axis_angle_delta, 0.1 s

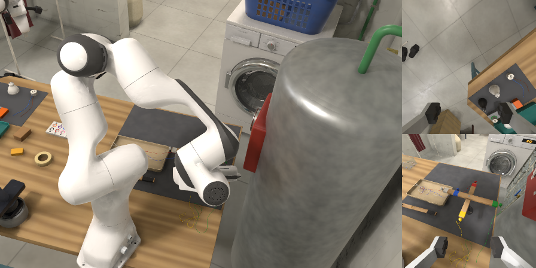R 268 -591 218, 72 32 -62, 40 -92 0, 60. L 722 419 227, 6 -2 -100, -62 -79 -2, 80. Camera -525 -775 1218, 68 17 -72, 32 -95 7

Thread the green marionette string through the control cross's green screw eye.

done
